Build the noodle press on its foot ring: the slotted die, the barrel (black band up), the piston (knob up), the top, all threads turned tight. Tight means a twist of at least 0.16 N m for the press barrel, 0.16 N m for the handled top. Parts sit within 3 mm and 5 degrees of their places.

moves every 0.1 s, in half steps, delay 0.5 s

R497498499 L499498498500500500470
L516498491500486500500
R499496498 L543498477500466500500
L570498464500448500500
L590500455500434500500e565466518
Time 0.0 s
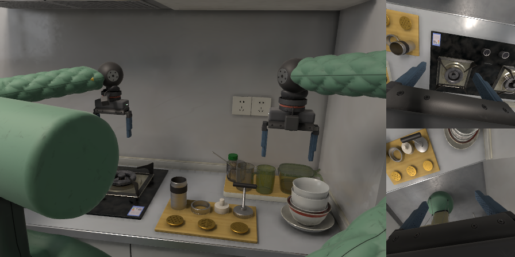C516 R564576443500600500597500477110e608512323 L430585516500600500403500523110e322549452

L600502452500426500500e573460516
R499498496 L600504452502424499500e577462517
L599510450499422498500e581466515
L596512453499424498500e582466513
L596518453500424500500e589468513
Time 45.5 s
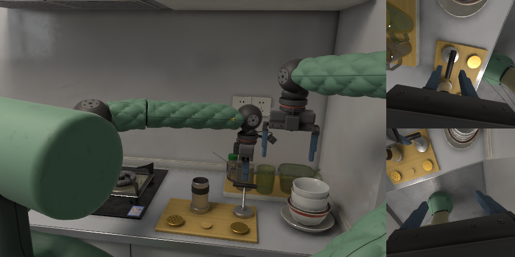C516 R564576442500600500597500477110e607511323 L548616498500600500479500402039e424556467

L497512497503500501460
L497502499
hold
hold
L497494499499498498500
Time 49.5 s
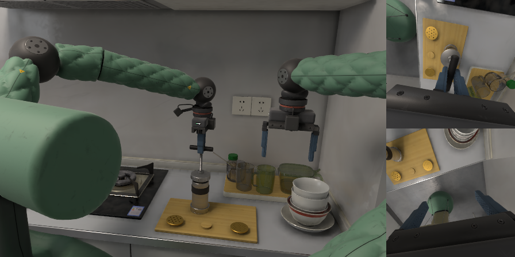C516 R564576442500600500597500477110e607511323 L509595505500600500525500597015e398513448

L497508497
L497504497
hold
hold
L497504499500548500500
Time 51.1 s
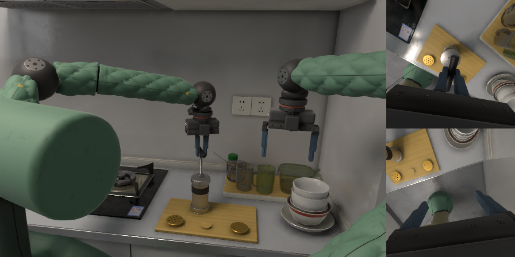C516 R564576442500600500597500477110e607512323 L509599505500600501600500509015e391528459

L497510497498618501500e504554526
L497510497498618501500e506552523
L497510497498616501500e505550522
L497510497498616501500e509550520
L497510497498616501500e511546520
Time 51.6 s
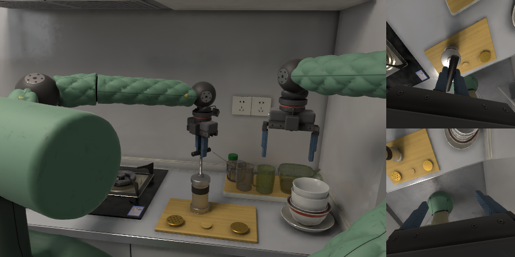C516 R564576442500600500597500477110e607511323 L509599505500600501555501417015e388539465

L497510497498616501500e510544518
L497510497498616501500
L497510497498616501500
L497508497499616503500
L497502497499616503500e515536512
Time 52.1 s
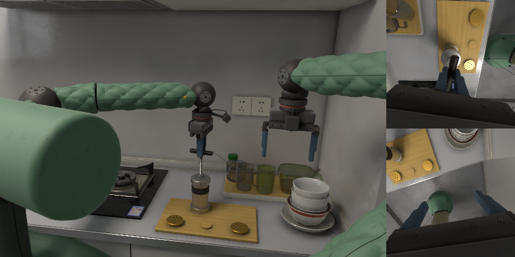C516 R564576442500600500597500477110e607512323 L509599505500600501453501412015e387548470

L497500497498602501540
L497500497500564500540
L497498497500524500540
L497498497500504500540
L497498499500500500540
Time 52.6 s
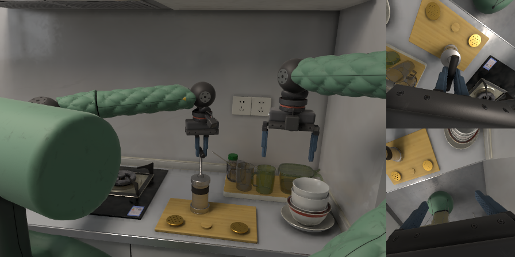C516 R564576442500600500597500477110e607512323 L509599505500600501400500497015e387557473

L497498499500500500540
L497498499500500500540
L497496497500500500535
hold
hold
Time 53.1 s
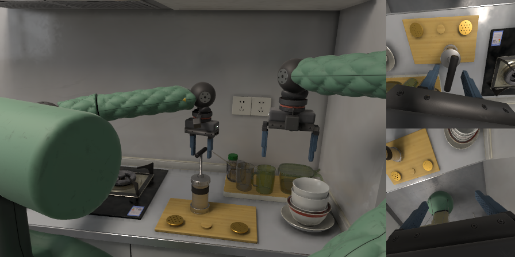C516 R564576442500600500597500477110e607512323 L509599505500600501410500544055e387560474

hold
hold
hold
hold
L497498499500454500500e512494498
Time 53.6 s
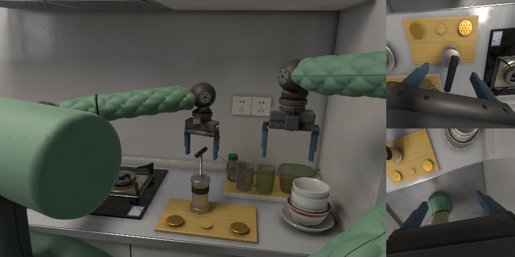C516 R564576442500600500597500477110e607512323 L509599505500600501410500544098e387560474

L497498499500408500500
L499496498499388498500
L497496499499388498500e511482494
L496496499500388500500
L497496499500390500500
L497496499502388499500e514478491
L497496499502388499500
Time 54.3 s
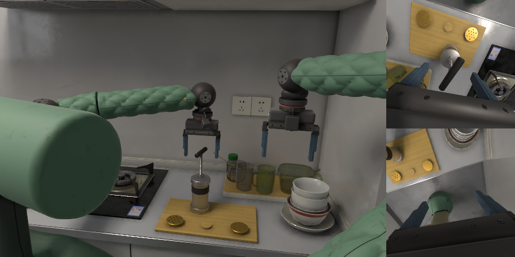C516 R564576442500600500597500477110e607511323 L509599505500600500400500503098e387558473

L497496497500388500500
L499496496499386498500e513476489
L497496499501382497500
L497494499502382499500
L497498499500382500500e521472487
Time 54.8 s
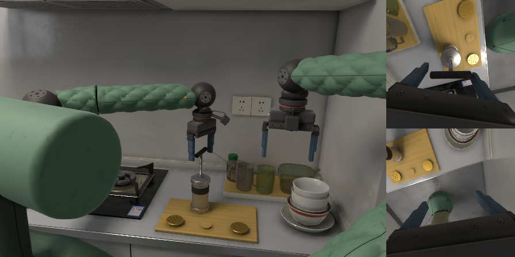C516 R564576442500600500597500477110e607511323 L509599505500600501446500416098e387550470

L497496499500382500500
L497496499500384500500
L497496499499382498500e522470482
L497496499502382499500
L497496497502382499500
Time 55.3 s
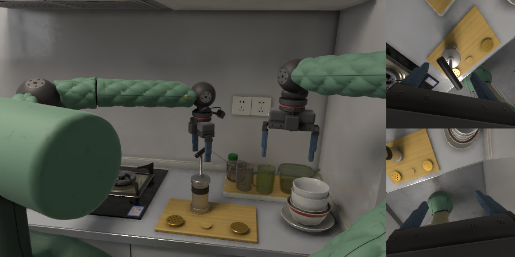C516 R564576442500600500597500477110e607512323 L509599505500600500548501412098e388542466

L497496497500384500500
L496496499499384498500e532466477
L497498499500382500500
L499496496500384500460
L497496499500412500460
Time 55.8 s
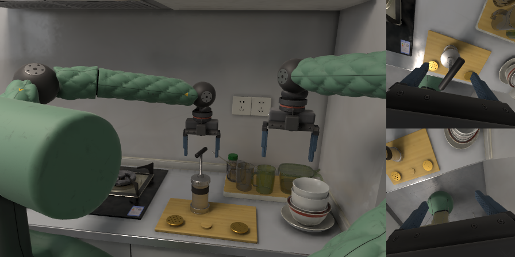C516 R564576442500600500597500477110e607511323 L509599505500600501600500501098e390530460

L497496499500458500460
L496498499500490500460
L497498499500500500490
L497500499500532500490
L497506499500580500490
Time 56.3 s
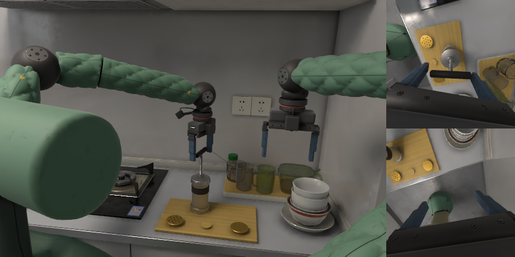C516 R564576442500600500597500477110e607511323 L509599505500600500549500587098e395519452

L497508499500612500500e489558542
L497510499499620498500e490560541
L497512499499624498500e490562541
L497512499498622501500
L497512499500618500500
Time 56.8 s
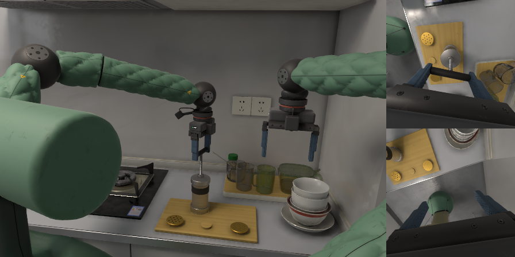C516 R564576442500600500597500477110e607511323 L509599505499600500555500584083e396518452

L497512499498616501500
L497512499498616501500e502556531
L497512499498618501500e503554528
L497512497500616500500e504552526
L497512499501620502500e506552525
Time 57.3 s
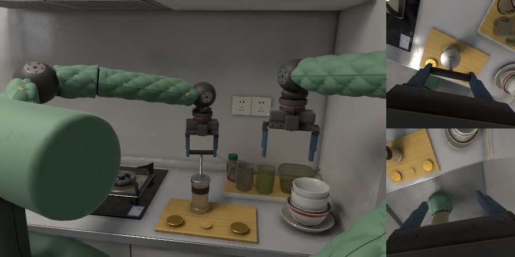C516 R564576442500600500597500477110e607511323 L509599505500600501600500491083e391529460

L497512499501618502500e508550523
L497512499500618500500e508550523
L497512499500620500500e507550521
L499512498500616500500e511546520
L499512496500618500500e508546518
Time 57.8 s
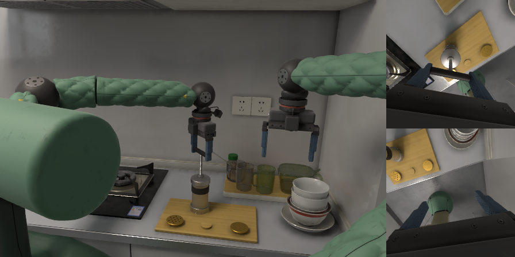C516 R564576442500600500597500477110e607512323 L509599505500600501541500409083e388540466

L499512496500616500500e510546518
L499512496500618500500e508546516
L499512496500618500500e509544516
L497512497500616500500e511542515
L497508497498616501500e511540513
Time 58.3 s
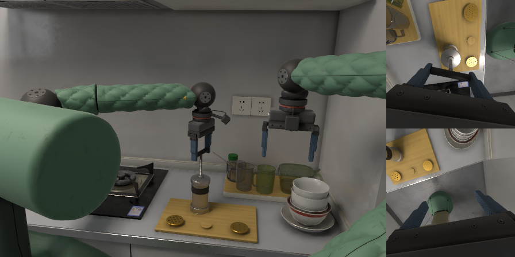C516 R564576442500600500597500477110e607512323 L509599505500600500440500420083e387549470

L497504497498612501515e515536512
L497500497498584501500
L497500497500540500500
L497500497500512500500
hold
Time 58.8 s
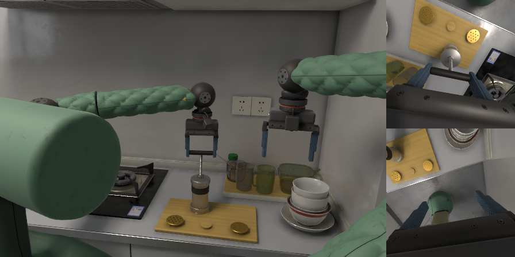C516 R564576442500600500597500477110e607512323 L509599505500600501401500514083e387557473

hold
hold
L497496499500492500500
L497496499500454500500
L497496499500414500500
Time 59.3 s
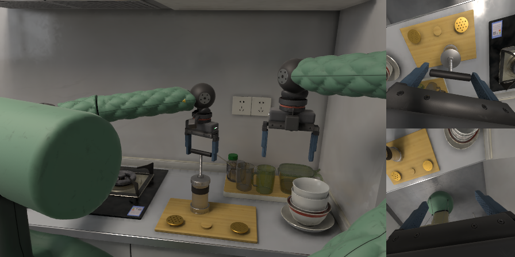C516 R564576442500600500597500477110e607512323 L509600505500600500419500558098e387561474

L497496497500392500500e511482494
L497496497500388500500
L497496499500388500500
L497498499499388498500e510480492
L497498499501388497500
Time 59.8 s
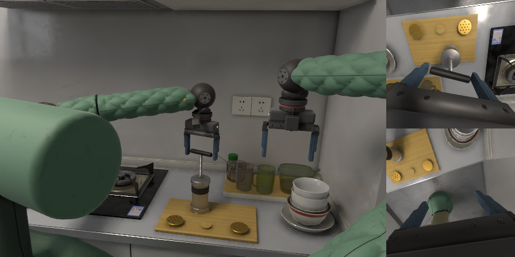C516 R564576442500600500597500477110e607512323 L509600505500600500408500539098e387560474

L497494497502388499500
L499496496500388500500
L497498499500390500500e516478491
L497496499500388500500
L497496499500386500500
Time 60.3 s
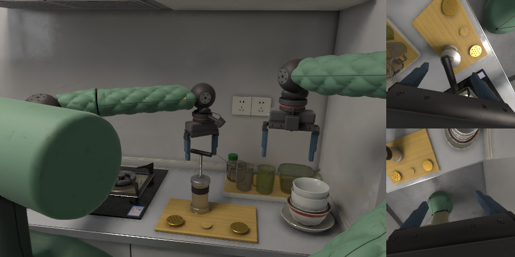C516 R564576442500600500597500477110e607512323 L509600505500600500419500441098e387554472

L497496499501386497500e515474489
L497496499501384497500
L497494497500382500500e520468483
L497496497500382500500
L497496499500380500500
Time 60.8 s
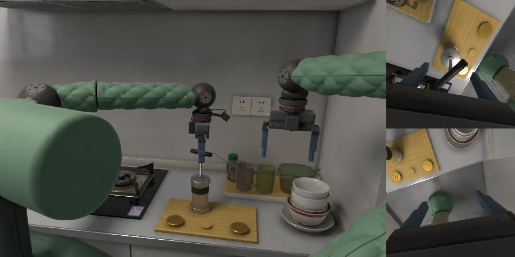C516 R564576442500600500597500477110e607512323 L509600505499600500510500401098e387545468

L497496499500380500500e525468481
L497498499500380500500
L497496499502384499500
L497496499500382500500e532464475
L497496497499384498500
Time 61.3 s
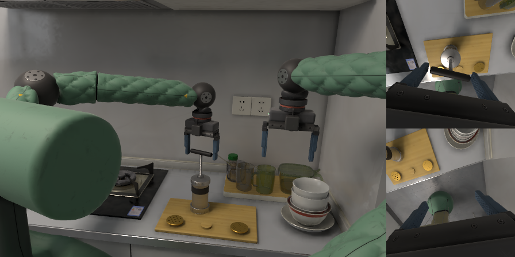C516 R564576442500600500597500477110e607512323 L509599505500600500592500461098e389535463

L497496497500402500460
L497496499500450500460
L499496498500486500460
L496498499500500500460
L496498499500502500460
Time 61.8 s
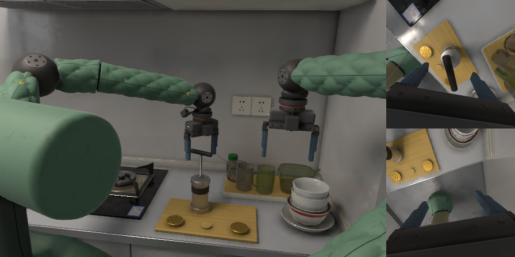C516 R564576442500600500597500477110e607512323 L509600505500600500577500564098e393524456

L497498499500500500460
L499496498502500499468
hold
L497498497500522500500
L497504499500570500500
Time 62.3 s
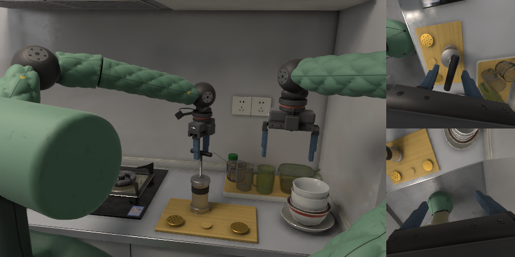C516 R564576443500600500597500477110e607511323 L509599505500600500552500585042e395519452

L497508499500606500500
L497510499500620500500e492562540
L497512497497622499500e494560538
L497512497498620501500
L497512497498616501500
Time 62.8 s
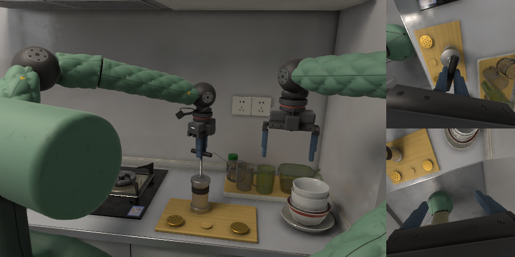C516 R564576442500600500597500477110e607511323 L509599505500600501562500578015e395519453

L497512497498614501500
L497510497498616501500e501554529
L497510497498616501500e503552527
L497510497498618501500e504552526
L497510497498616501500e504552524
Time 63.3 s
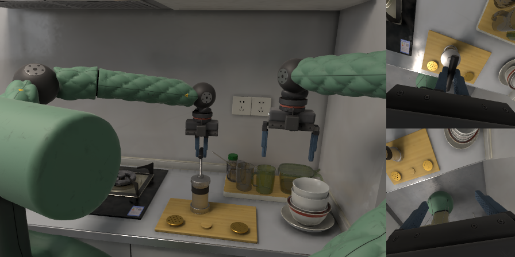C516 R564576442500600500597500477110e607511323 L509600505500600501598501482015e390531461

L497510497498616501500e506552523
L497510497498616501500e507550521
L497510497498618501500e507550521
L497510497498618501500e508548518
L495510497498616501500e510546518
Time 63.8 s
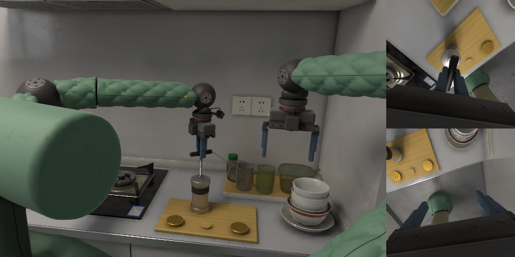C516 R564576442500600500597500477110e607511323 L509600505500600501532501405015e388541466

L497510497500618500500e508546516
L497510497500618500500e509544516
L497510499498618501500e511544515
L497510499499618503500e513544515
L497508497501614502500e510536511
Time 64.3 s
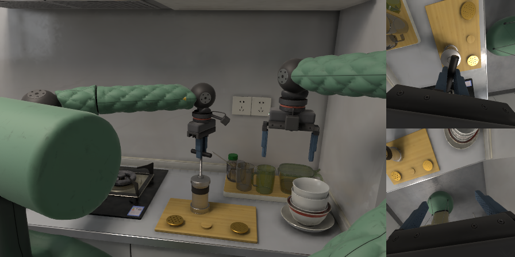C516 R564576442500600500597500477110e607511323 L509600505500600501433501426015e387550470

L497504497500616500500e509532509
L497500499498590501540
L497500499498550501540
L497500497500516500540
L497498497500502500540
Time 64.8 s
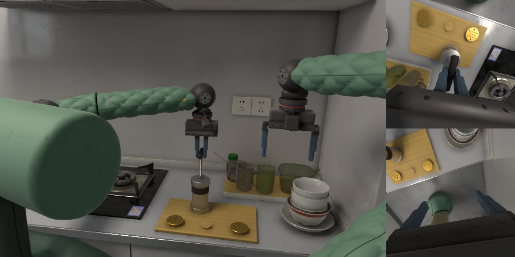C516 R564576442500600500597500477110e607511323 L509600505500600501403500523015e387558473

L497494497500500500540
L497496497500500500528
hold
hold
hold
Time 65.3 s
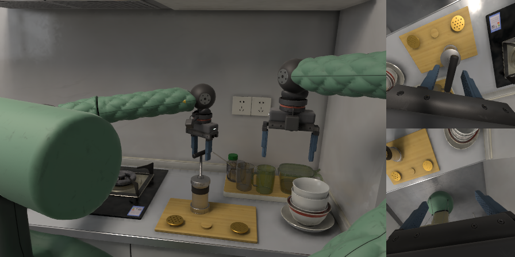C516 R564576443500600500597500477110e607512323 L509601505500600500427500569062e387562474

hold
L497502499500454500500
L497508499500408500500
L497510499500390500500e509490497
L497510499501390497500e507486496
L497508499501390497500e507486496
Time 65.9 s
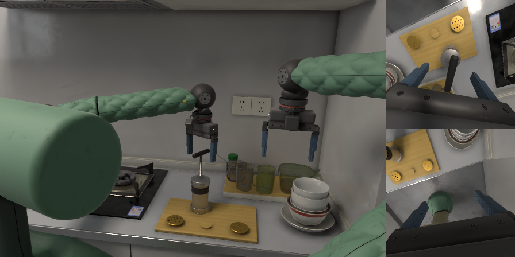C516 R564576442500600500597500477110e607512323 L509600505500600500427500569097e387562474

L496510499500390500500
L496510499500388500500
L497512499499388498500
L497512499499388498500e511488496
L497510499500388500500e515480493
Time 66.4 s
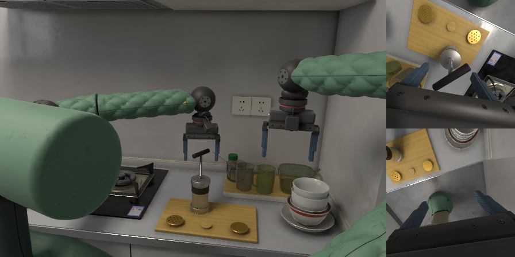C516 R564576442500600500597500477110e607512323 L509603505500600501400500492097e386559473

L497508499500390500500e516480492
L499510498502388499500
L497510499502386499500
L497510499500386500500
L497512497499384498500e518480492
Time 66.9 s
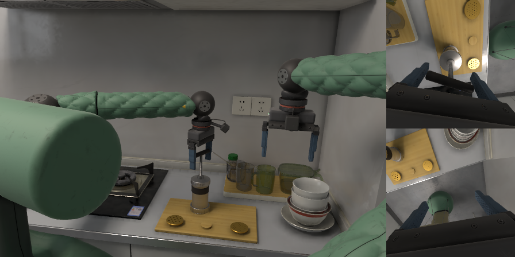C516 R564576442500600500597500477110e607512323 L509607505500600500455500411097e386554472

L499512496500382500500e519474487
L497510497500382500500e522476489
L497510499502384499500e522480491
L497510499502382499500e523476488
L497510499500382500500e529474486
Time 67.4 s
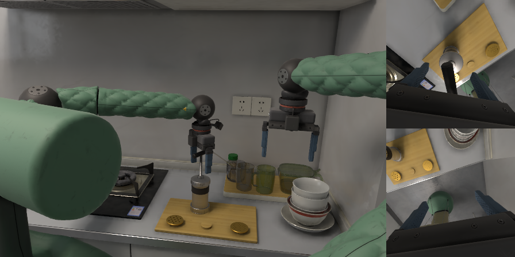C516 R564576442500600500597500477110e607512323 L509611505500600500554500416097e387547469

L497508499499386498500e530472484
L497502499499382498500e530472482
L497498499500402500460
L497496499500448500460
L497496499500486500460
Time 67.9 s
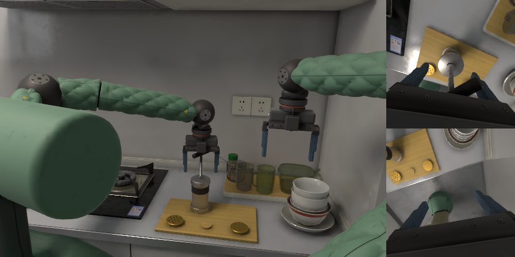C516 R564576442500600500597500477110e607511323 L509614505500600500600500508097e390538465

L496498499500500500460
L497498499500502500490
L497498499500500500490
L497500499500520500490
L497506499500562500500
